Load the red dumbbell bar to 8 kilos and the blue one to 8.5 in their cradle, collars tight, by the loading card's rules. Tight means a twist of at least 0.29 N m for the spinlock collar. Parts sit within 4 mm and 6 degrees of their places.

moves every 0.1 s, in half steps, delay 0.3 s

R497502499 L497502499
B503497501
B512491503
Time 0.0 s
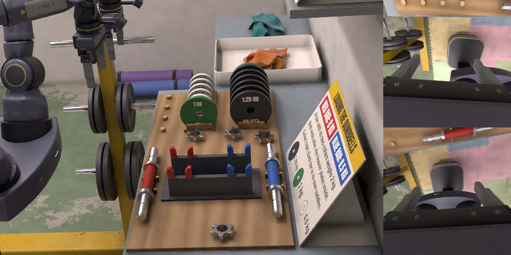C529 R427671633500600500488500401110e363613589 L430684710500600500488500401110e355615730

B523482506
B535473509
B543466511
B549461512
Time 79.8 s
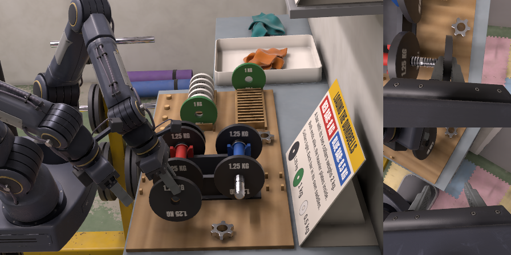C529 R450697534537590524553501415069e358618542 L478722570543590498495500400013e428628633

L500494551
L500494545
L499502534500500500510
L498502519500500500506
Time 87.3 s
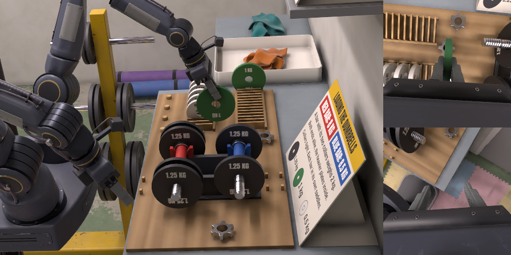C529 R450697534537590523553500415069e358618542 L510714676543590498495500400013e418619690

L526524449
L508530463
L499528471
L497516486
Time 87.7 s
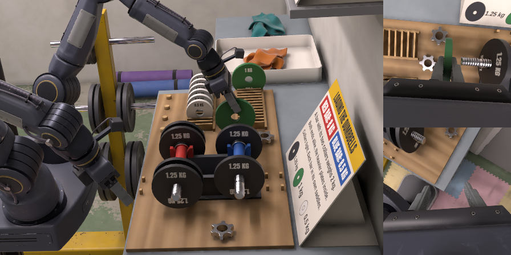C529 R450697534537590523553500415069e358618542 L521717662543590498495500400013e432623681

hold
L496496502
hold
hold
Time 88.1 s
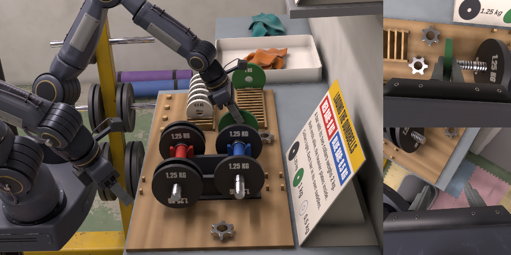C529 R450697534537590523553500415069e358618542 L523723656543590498495500400013e436625676

hold
L498496496
L499494489499500498500
L498494483
L496494478
L495496467
L494496456
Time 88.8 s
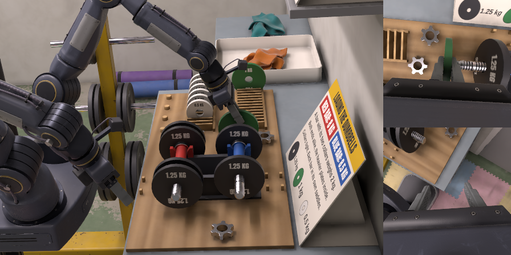C529 R450697534537590523553500415069e358618542 L523723656543590498495500400013e437626675

L493496450
L492496453
L494496461
L497500470500500500510
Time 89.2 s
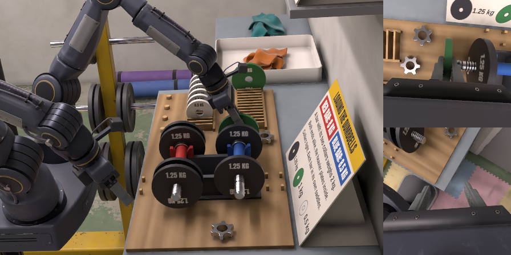C529 R450697534537590523553500415069e358618542 L523723649544590498495500400013e437625671

L497500484500500500506
L497500495
hold
hold
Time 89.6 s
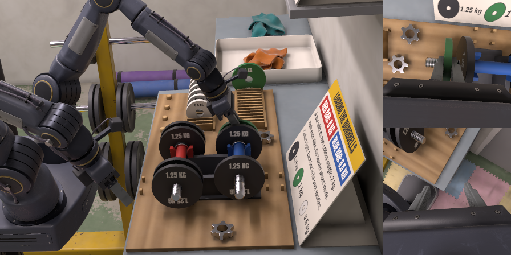C529 R450697534537590523553500415069e358618542 L522723641544590498495500400013e438626666

hold
hold
hold
hold
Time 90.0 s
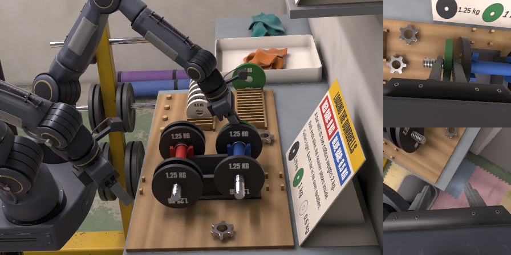C529 R450697534537590523553500415069e358618542 L522723639544590498495500400019e438626665

L496478500
L496452502
L498420501
L500412509500500500510
L502428546
L505460587
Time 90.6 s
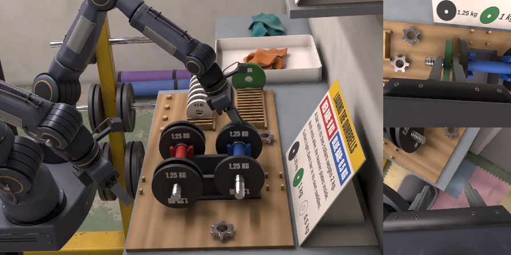C529 R450697534537590523553500415069e358618542 L522717639544590498495500400019e436624667

L507492619
L510508633
L510516640
L510516638
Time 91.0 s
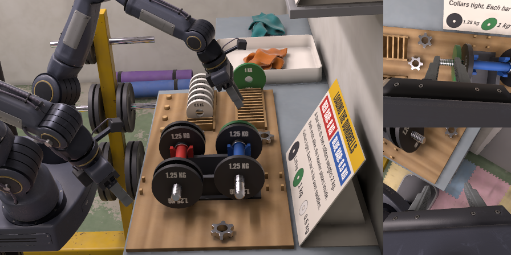C529 R450697534537590524553501415069e358618542 L523704650544590498495500400029e430621674

L510516638
L509516641
L509518641
L509518636
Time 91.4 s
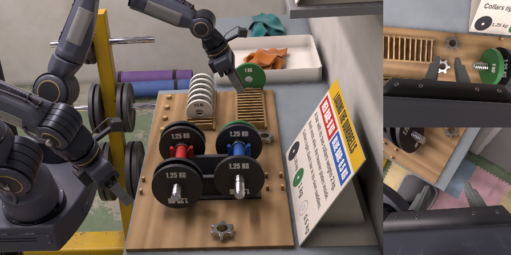C529 R450697534537590524553501415069e358618542 L525707678543590498495500400029e429623686

L510518638
L510516633
L509516636
L510516633
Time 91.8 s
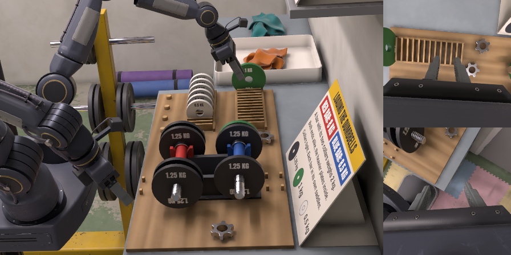C529 R450697534537590524553500415069e358618542 L528710707543590497495500400029e430627697

L509516627
L508516616
L504514585
L501512557
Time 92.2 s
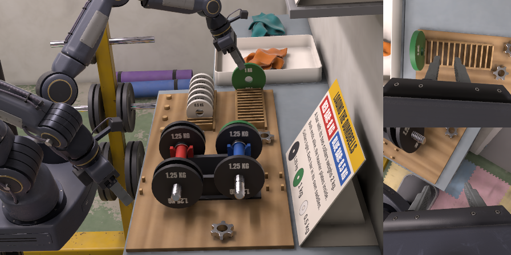C529 R450697534537590523553500415069e358618542 L530713734543590497495500400029e434636707

L500506527
hold
L499500498
hold
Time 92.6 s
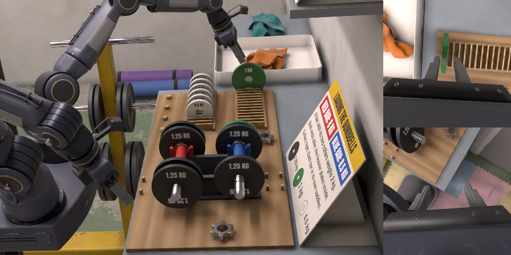C529 R450697534537590523553500415069e358618542 L531716751543590497495500400029e438646715

hold
hold
L506514499
L514530497
L522548496
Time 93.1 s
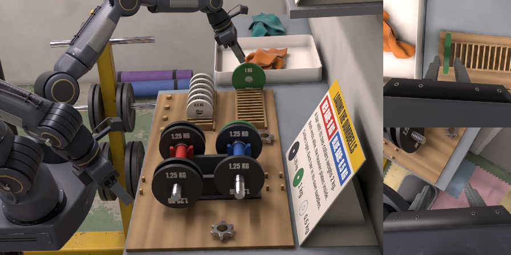C529 R450697534537590523553500415069e358618542 L531716751544590498495500400029e438647716

L523550498
L521546498
L515534499
L506520499
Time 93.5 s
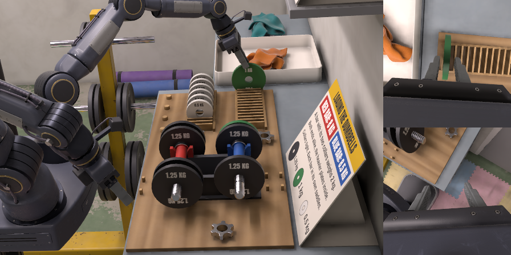C529 R450697534537590523553500415069e358618542 L534721751543590498495500400029e441651716

hold
hold
L499498498500498500478
hold
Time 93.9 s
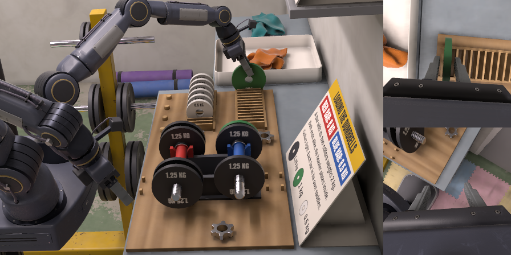C529 R450697534537590523553500415069e358618542 L538729751543590498495500400029e445656717

hold
hold
hold
hold
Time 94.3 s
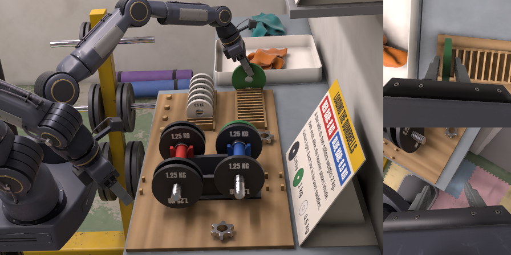C529 R450697534537590523553500415069e358618542 L538729750543590498496500400029e445656716

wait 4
L496500497
hold
hold
L496488497
L496472497
L496446497
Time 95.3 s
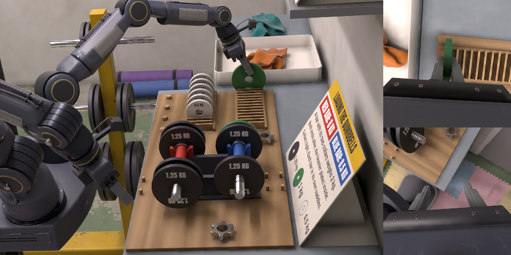C529 R450697534537590523553500415069e358618542 L538729751544590498496500400013e445656716

L499420494501500497500
L494408478
L494414456
L489434419
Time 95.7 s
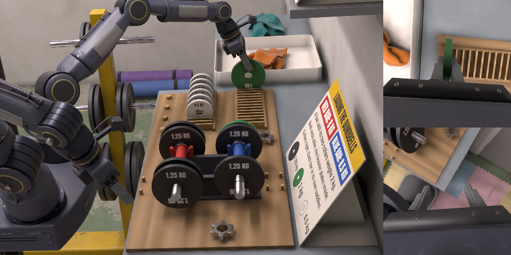C529 R450697534537590523553500415069e358618542 L537725751543590498496500400013e445655716

L486458384
L483468366
L483468361
L482468359
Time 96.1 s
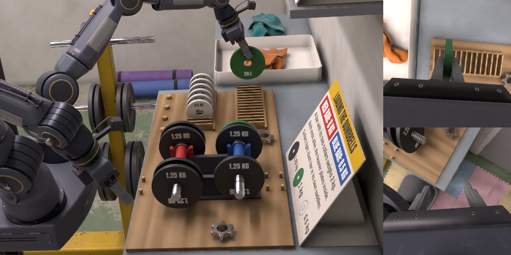C529 R450697534537590523553500415069e358618542 L536709739543590498496500400013e441644710

L483470361
L482470364
L483470366
L484470363
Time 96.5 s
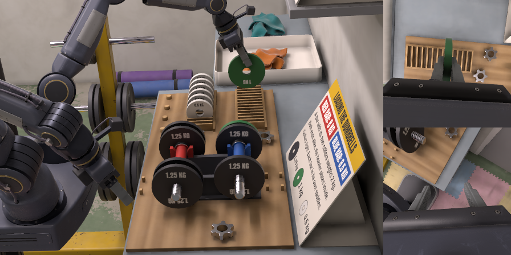C529 R450697534537590523553500415069e358618542 L533704711544590499496501400013e434631700

L485470365
L484470363
L482470364
L483472366
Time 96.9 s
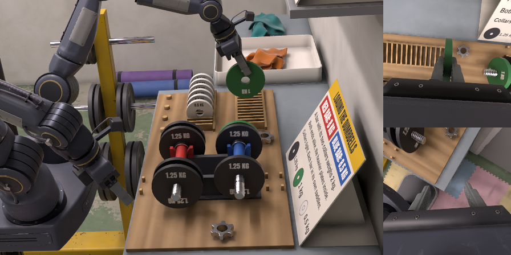C529 R450697534537590523553500415069e358618542 L531699684543590499496501400013e430625689

L482472364
L484472363
L483476366
L483482366
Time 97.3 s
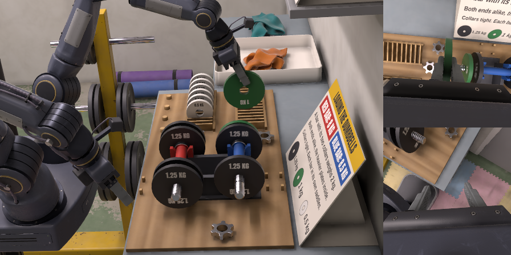C529 R450697534537590523553500415069e358618542 L528693656543590499496501400013e429622679

L482488364
L483490366
L483490366
L483490366
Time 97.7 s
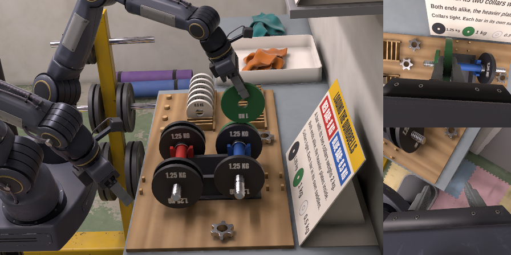C529 R450697534537590523553500415069e358618542 L525690627543590499496501400013e431622666

L483492366
L484506367
L484524372
L484540376
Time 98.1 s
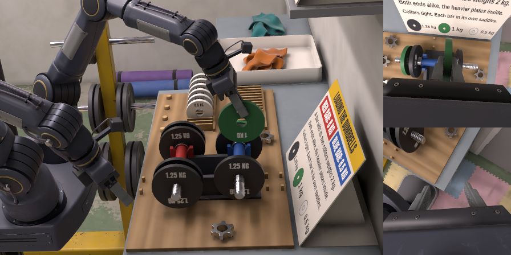C529 R450697534537590523553500415069e358618542 L523689603543590499496501400013e435626650

L486550384
L488570417
L491588451
L496592487
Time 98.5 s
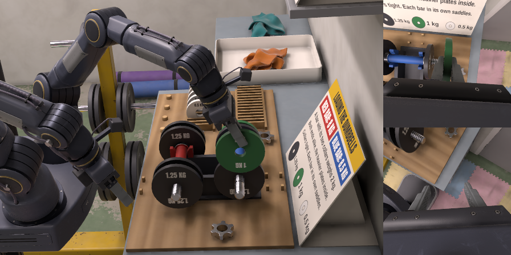C529 R450697534537590523553500415069e358618542 L520695573543590499496501400013e438636631

L498588505
L498570519e514508506
L498548523
L497522517
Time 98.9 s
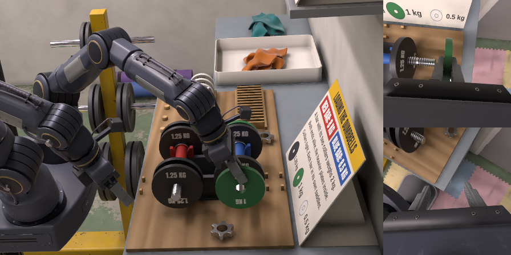C529 R450697534537590523553500415069e358618542 L519714563543590498495500400013e440646620

hold
hold
hold
hold
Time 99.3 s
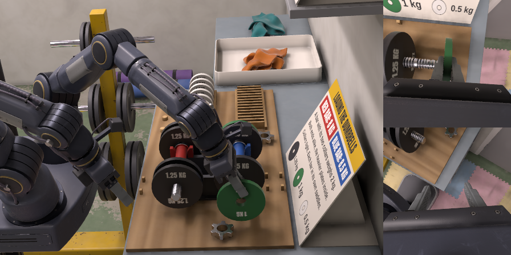C529 R450697534537590524553501415069e358618542 L519723566543590498495500400013e442647621

L497494504
L497494508
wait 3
L495492503
L491492504497502499500
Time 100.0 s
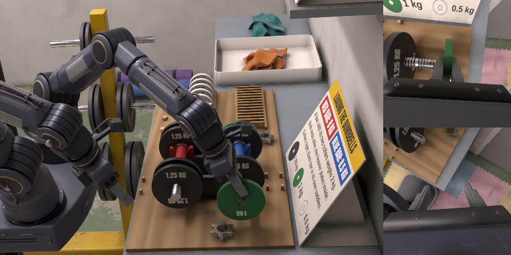C529 R450697534537590524553501415069e358618542 L519723566543590498495501400013e442647622

L492492506
L495494512
L497496517
L499496525
L500494536
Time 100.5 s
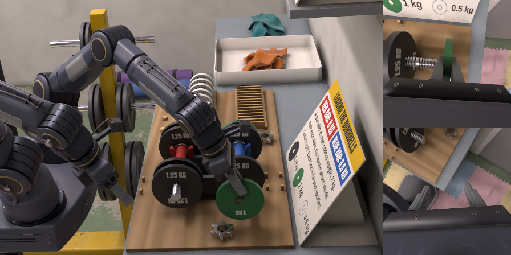C529 R450697534537590524553501415069e358618542 L518723567544590497495499400013e442645623

L500494545
L499494552
L499496552
L500496545
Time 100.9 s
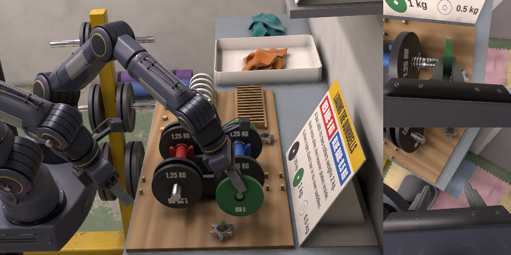C529 R450697534537590524553501415069e358618542 L518723571544590497495499400013e442643626

L500502531500500500510
L498500519500500500506
hold
L497500504
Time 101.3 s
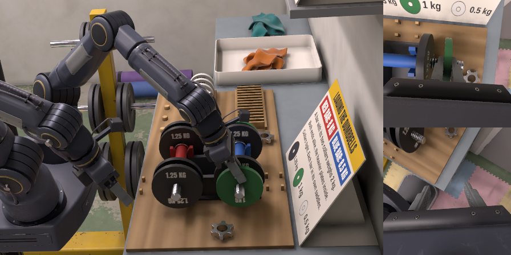C529 R450697534537590524553501415069e358618542 L519723581544590497495499400013e441639632

hold
hold
hold
hold
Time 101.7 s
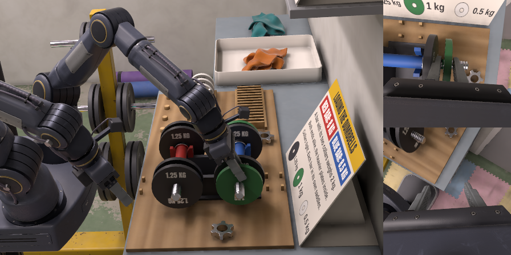C529 R450697534537590524553500415069e358618542 L519722583544590497494499400023e441638633

hold
hold
hold
L498502501
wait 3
L496476502
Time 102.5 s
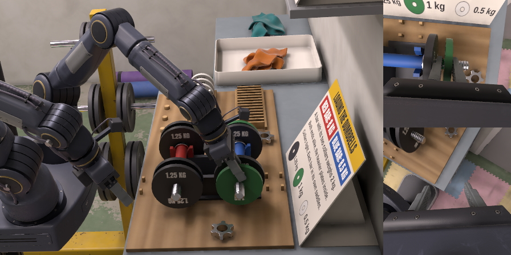C529 R450697534537590524553501415069e358618542 L519723583544590497495500400019e441638633

L497450504
L497420504
L496414511500500500510
L488436544
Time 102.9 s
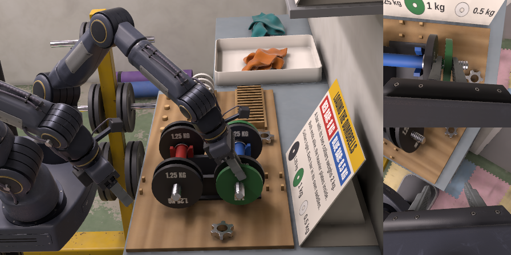C529 R450697534537590524553501415069e358618542 L519722583543590497495500400019e441638633

L477476585
L470508615
L467522628
L466524630
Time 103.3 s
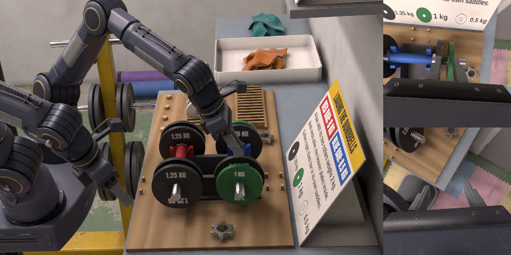C529 R450697534537590524553501415069e358618542 L518706588544590497494499400029e437631639

L465520633
L465518633
L464520636
L464522636
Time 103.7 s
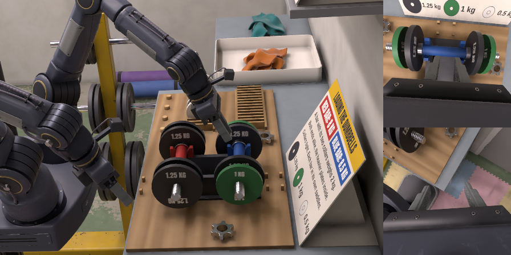C529 R450697534537590524553501415069e358618542 L511710614544590497494499400029e431622655

L463522634
L465522633
L465522633
L467522632
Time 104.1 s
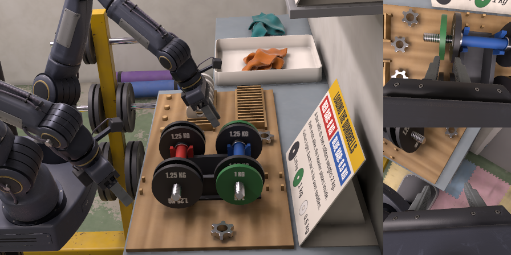C529 R450697534537590524553501415069e358618542 L505713637544590497494499400029e423618671

L465522633
L465520629
L465520629
L467520623
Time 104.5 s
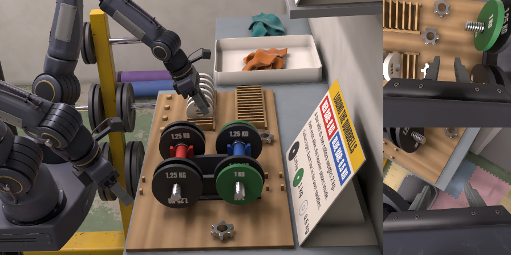C529 R450697534537590524553501415069e358618542 L497718668544590497494499400029e415616685

L471520610
L480520581
L486520554
L492514524
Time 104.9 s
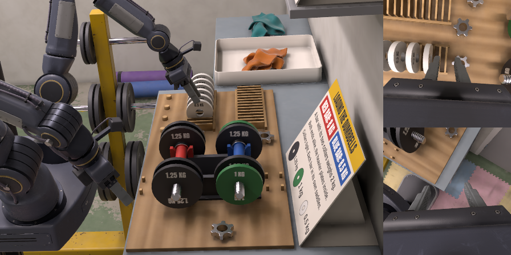C529 R450697534537590524553500415069e358618542 L491721691544590497495499400029e408617695

hold
L498502501
hold
hold
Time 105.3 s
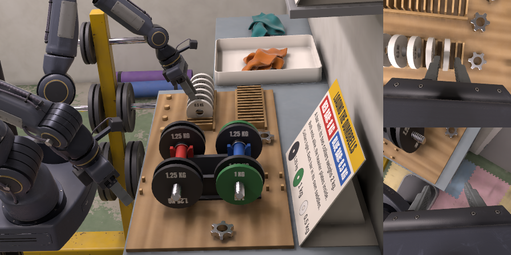C529 R450697534537590523553500415069e358618542 L488725703544590497495499400029e407619698

hold
hold
L499502498
hold
L499502498
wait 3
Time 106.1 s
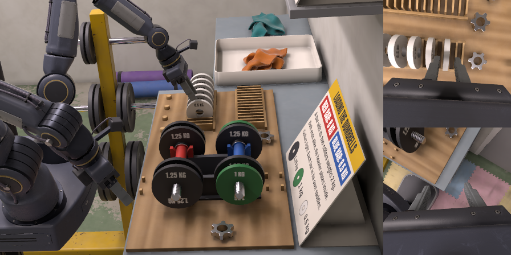C529 R450697534537590523553500415069e358618542 L488725703544590497494499400029e407619698

L509520500502498499500
L518538500
L522548500
L519542502
L509526500
L502510499500500500500
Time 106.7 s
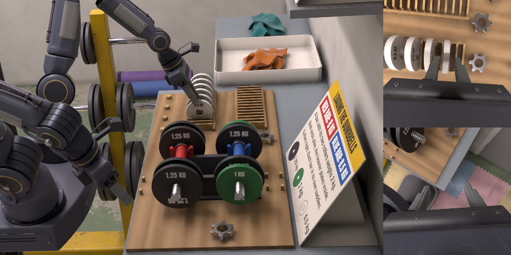C529 R450697534537590523553500415069e358618542 L490728702544590498495500400029e411620698

hold
L498502501500500500478
L498500501
hold
